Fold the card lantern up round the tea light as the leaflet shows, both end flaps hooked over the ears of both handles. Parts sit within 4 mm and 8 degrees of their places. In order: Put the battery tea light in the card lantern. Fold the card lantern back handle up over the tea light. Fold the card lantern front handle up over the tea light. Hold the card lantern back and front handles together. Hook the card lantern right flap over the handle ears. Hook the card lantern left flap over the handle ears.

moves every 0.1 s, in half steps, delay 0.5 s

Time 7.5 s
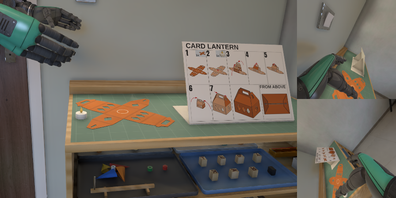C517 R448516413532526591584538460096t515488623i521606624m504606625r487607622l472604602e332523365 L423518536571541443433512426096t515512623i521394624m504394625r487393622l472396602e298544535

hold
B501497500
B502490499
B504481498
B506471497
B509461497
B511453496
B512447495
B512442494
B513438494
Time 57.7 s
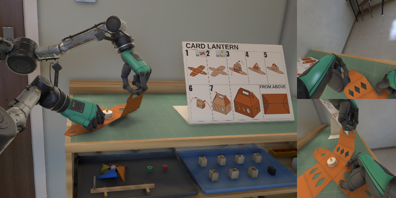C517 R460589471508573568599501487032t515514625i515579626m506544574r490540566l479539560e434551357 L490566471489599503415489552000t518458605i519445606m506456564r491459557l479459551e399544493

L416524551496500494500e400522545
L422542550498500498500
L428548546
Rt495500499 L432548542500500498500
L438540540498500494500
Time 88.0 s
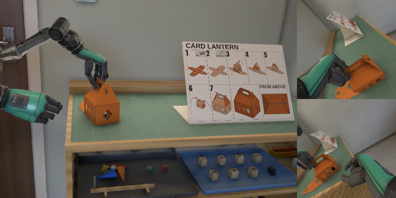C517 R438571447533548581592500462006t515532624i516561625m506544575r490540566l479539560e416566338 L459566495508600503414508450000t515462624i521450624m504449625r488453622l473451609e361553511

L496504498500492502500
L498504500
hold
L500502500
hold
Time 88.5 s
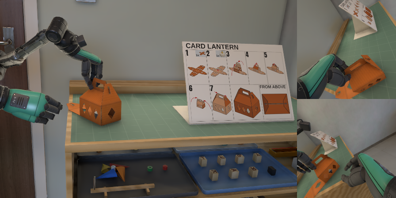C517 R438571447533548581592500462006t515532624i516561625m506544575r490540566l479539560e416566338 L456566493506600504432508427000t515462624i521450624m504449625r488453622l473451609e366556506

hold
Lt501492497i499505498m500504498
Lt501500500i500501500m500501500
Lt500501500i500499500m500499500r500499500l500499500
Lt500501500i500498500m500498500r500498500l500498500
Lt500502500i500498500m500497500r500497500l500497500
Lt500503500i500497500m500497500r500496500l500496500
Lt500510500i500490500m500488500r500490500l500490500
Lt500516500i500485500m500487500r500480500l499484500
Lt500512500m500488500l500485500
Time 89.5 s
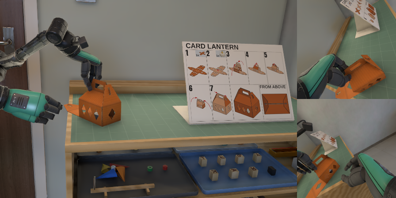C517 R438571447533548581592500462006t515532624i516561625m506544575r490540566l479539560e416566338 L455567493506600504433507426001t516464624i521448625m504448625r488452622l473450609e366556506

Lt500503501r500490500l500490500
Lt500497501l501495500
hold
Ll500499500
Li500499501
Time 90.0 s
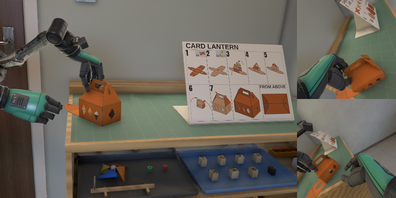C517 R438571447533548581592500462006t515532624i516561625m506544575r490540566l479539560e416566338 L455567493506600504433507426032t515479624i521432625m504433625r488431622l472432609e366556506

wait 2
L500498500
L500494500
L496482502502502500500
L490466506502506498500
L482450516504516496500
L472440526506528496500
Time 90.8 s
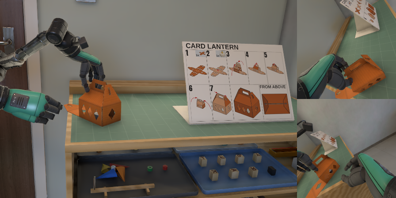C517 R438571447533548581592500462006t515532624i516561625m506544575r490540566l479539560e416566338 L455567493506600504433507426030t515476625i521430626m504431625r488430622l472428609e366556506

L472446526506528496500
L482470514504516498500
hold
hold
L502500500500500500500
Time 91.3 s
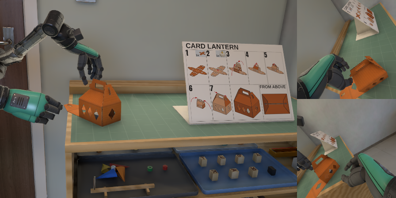C517 R438571447533548581592500462006t515532624i516561625m506544575r490540566l479539560e416566338 L452556497509599507424511436030t515476625i521430626m504431625r488430622l472428609e363553510

hold
Lt499504501i499495501m500503498r500501499
Lt499515502i498483502m501516487r500513493l501506498
Lt500527500i496472500m502523470r501526476l505523488
Lt500530497i495472496m502518461r502527456l507532469
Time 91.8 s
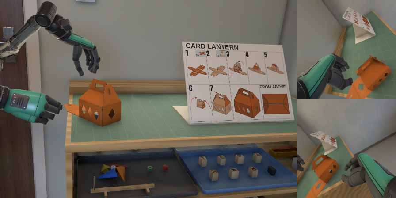C517 R438571447533548581592500462006t515532624i516561625m506544575r490540566l479539560e416566338 L450554498510599508421512439030t515476625i521430626m504431625r488430622l472428609e360551513

Lt500522497i496482496m501508467r501515459l504522460
Lm500502485r501502473l501507468
Lm500501493r500500492l500500483
Lm500500496r500500498
Lr500500498l501501497
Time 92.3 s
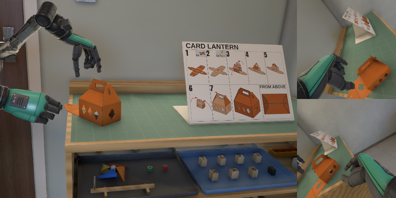C517 R438571447533548581592500462006t515532624i516561625m506544575r490540566l479539560e416566338 L450554498510599507421512439058t515501625i517402626m506455593r489458594l478454594e359551513

Ll500500498
hold
Lr500499499
hold
Ll501500500
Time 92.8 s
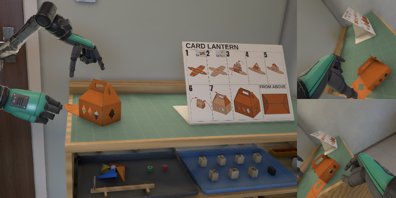C517 R438571447533548581592500462006t515532624i516561625m506544575r490540566l479539560e416566338 L450554498510599507421512439072t515512623i515394624m506456574r490461568l479461561e359551513

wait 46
L480506508498516504500t501491502i500508502
L462512516496530506500t500486502i500513502
L450516522496538508500t500484501i500516501e410472525
L452516522496540508500t500488500i500512500e414472519
L454514520496540508500t500489500i500511500e422480508
R500500500 L454516520496540508500t500487500i500512500
R502498502 L454516520498540508500t500487500i500511500
R506494508 L456518522496536508500t500490500i500512500
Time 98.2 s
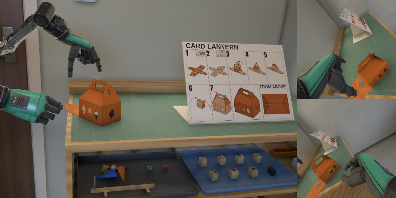C517 R438571447533548581592500462006t515532624i516561625m506544575r490540566l479539560e416565338 L446556500508600505414509450056t515501625i515405626m506456574r490460566l479461560e349548516

R520482524504502498500 L464518520488520502500t500491500i500512500
R536470540508504496500 L472522518480502494500t500491500i500513500
R550458556510506494500e520494558 L478526518476486490500t500490500i500506500
R556452566512506494500e524488566 L484526518474478488500t500500499i500503499
R560448570512506494500e524484570 L486526518472476488500t501490497i502513496m500500499r500500498l500500499
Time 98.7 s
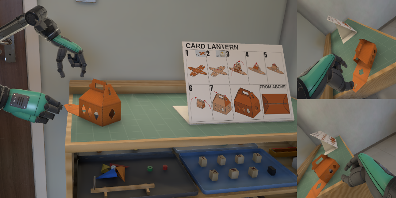C517 R438570448533548581592500462006t515532624i516561625m506544575r490540566l479539560e416565339 L433560505501600500401501485024t515480624i515426626m506456574r490460566l479461560e331546515

R562450570512506494500e518482570 L486526516472476486500t500499500i500502500m501500500r500500499l500500499
R560456572512506494500e516480570 L484528516472476486500t500498501m500500501l500500501
R558464576512504494500e512478572 L484528516472474486500t500500501i500499500m500500501l500500501
R554486582e508476574 L486528516470474486500t501486496i502514495m500500498r500500498l500500498
R548504580e510468570 L486528514470476486500t500499500i500498500m500501500r500500501l501500500
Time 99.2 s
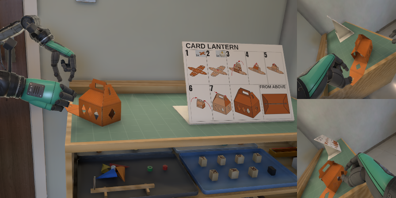C517 R449561460538540583591500458006t515532624i516561625m506544575r490540566l479539560e421564353 L428566508509598482403505478010t515472624i516438625m506456574r490460566l479461560e323555503

R530510554e510474546 L486528514472476486500i499493502m500500501r500500501
Re506486518 L484528514472476486500m500500501l500500501
L484528512472476486500
L484528512472476486500
L484530514472476486500
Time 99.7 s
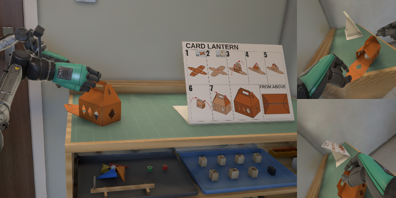C517 R465554482543532585589500455006t515532624i516561625m506544575r490540566l479539560e424557371 L425573512529587460412508454000t516462623i517448623m506457573r490460565l479461558e317563488

L486532514472476486500
L486534512472476486500e490506458
L486540510474478486500e480496472
L488558508480486488500e474488492
L492566506488494488500e484490498
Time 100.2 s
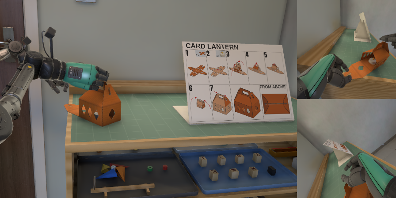C517 R466555484543531585589500455006t515532624i516561625m506544575r490540566l479539560e424556373 L422579515546573450423505436005t515467624i516439625m506456574r490460566l478461560e315567474

L494550504
hold
L500502500500500500500
L500498498
hold
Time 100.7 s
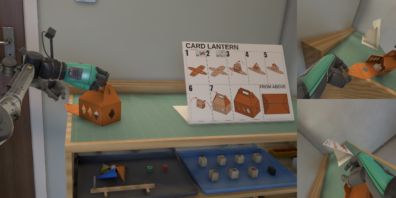C517 R466555484543531585589500455006t515532624i516561625m506544575r490540566l479539560e425556373 L419591517563554445435499424005t515467624i516439625m506456574r490460566l478461560e311567468

hold
hold
hold
hold
L500498500
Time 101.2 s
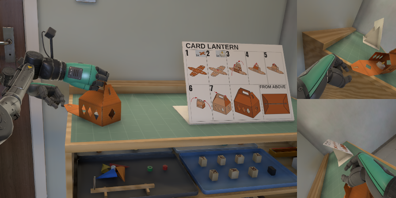C517 R466555484543532585589500455006t515532624i516561625m506544575r490540566l479539560e425556373 L419594517564553444435499424005t515467624i516439625m506456574r490460566l478461560e311567468

hold
L500498500
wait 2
R500502500
R500508500502500502500
R498516498
R498518498
R500516498
R500510500
R500508500
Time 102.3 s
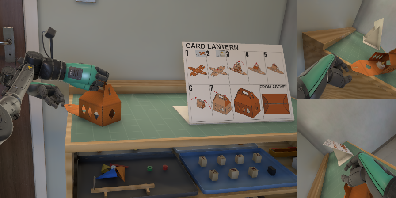C517 R466555484543531585589500455006t515532624i516561625m506544575r490540566l479539560e424556373 L419593517564553444435499424005t515467624i516439625m506456574r490460566l478461560e311567468

hold
Rt497500500
Rt496500500
Rt495500500
Rt494500500
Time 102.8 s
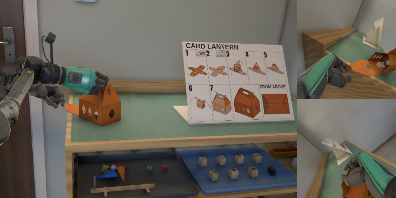C517 R466558484542531585589501455006t518532624i516561625m506544575r490540566l479539560e423557372 L419593517564553444435499424005t515467624i516439625m506456574r490460566l478461560e311567468

hold
Rt493500500 L502500498
L512502490
R500506498498500502500t493499499 L522504482500502502500
Rt493499499 L522494484
R502504498t492499499 L516478490
L514464494
R500506498t492499500 L518454494
R500506498t492499500 L528444494500500498500
L538440490498500496500
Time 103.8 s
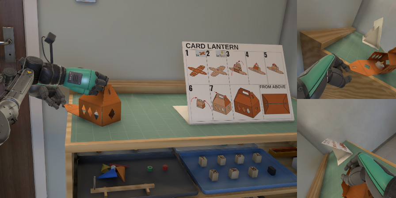C517 R466558484542531585589501455005t517533624i516561625m506544575r490540566l479539560e423557372 L421594515563554444434498425005t515467624i516439625m506456574r490460566l478461560e312567468

Rt491499500 L544438484494500494500
L546438478492500492500
Rt491499499 L548440470492500490500
R500504500 L550446462492500490500
L552456458492500490500
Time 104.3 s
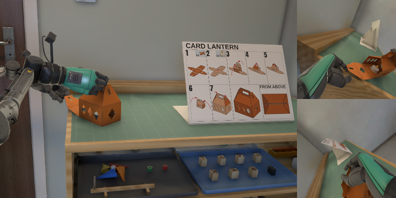C517 R466558484542531585589501455005t516533624i516561625m506544575r490540566l479539560e423557372 L427583513563553444434499425005t515467624i516439625m506456574r490460566l478461560e314568472

Rt491498499 L554466456492500490500
R500506498 L552476456494500492500
L546484460494500494500
L534492470
L524498480
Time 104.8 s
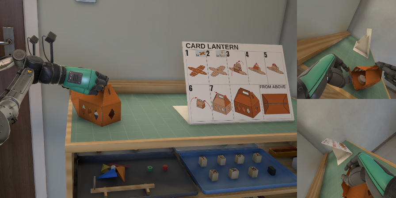C517 R466558484542531585589502455005t515533624i516561625m506544575r490540566l479539560e423557373 L439569506567545441434499425005t515467624i516439625m506456574r490460566l478461560e321571474

L516500486
Rt492499500 L512502488
R500504498 L508502492
hold
R500506498t492498500 Li499500500
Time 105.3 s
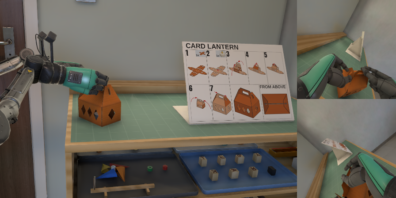C517 R466558484542531585589502455006t515532624i516561625m506544575r490540566l479539560e423557373 L450564496569539439434498425005t515467624i516439625m506456574r490460566l478461560e329574472

hold
hold
R500490498 L486498512t500506500i499493500
R498476496t493497500 L468494528t500512500i499486500
R488466486 L452484542t500512500i500487500
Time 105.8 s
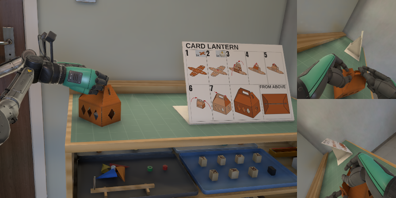C517 R466558484542531585589502455005t514533624i516561625m506544575r490540566l479539560e423557372 L452564495569539439434499425005t515467624i515439625m506456574r490460566l478461560e330574471

R474466472t500499500e508502480 L444474550i500493500
R460472454t506501500e504508464 L436466554
R450476442t507502500e500514456 L438464554
R442478434e494518452 L458474536
R444480436e494516456 L484488514500500498500
R464486458
L502500498
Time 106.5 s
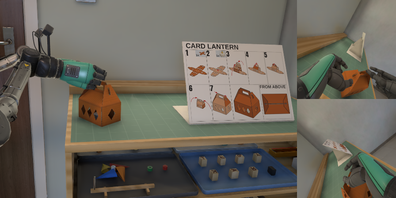C517 R462551479542532585589501455008t510531624i516561625m506544575r490540566l479539560e424558369 L440560505569539439434498425024t515480624i515425625m506457574r490460566l478461560e322571475

hold
hold
hold
hold
hold
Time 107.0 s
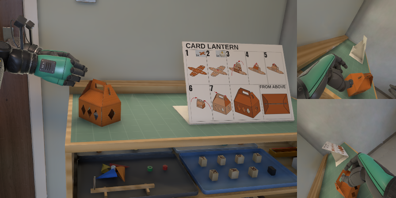C517 R451547467542532585589501455006t515532624i516561625m506544575r490540566l479539560e423561360 L435556509570538439434499425025t515481624i515425625m506457574r490460566l478461560e320569476

hold
hold
hold
hold
hold
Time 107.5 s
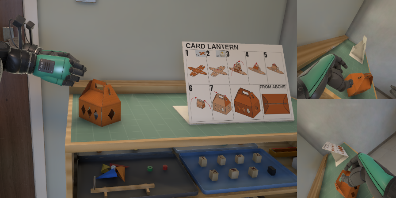C517 R451547467542532585589501455006t515532624i516561625m506544575r490540566l479539560e423561361 L435556510570538439434499425025t515481624i515425625m506457574r490460566l478461560e320569476

hold
hold
hold
hold
hold
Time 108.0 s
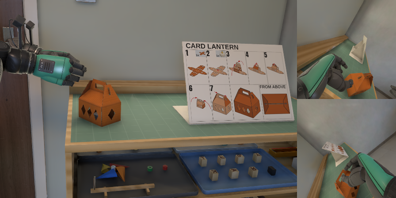C517 R451547467542532585589501455006t515532624i516561625m506544575r490540566l479539560e423561361 L435556510570538439434499425025t515481624i515425625m506457574r490460566l478461560e320569476

done
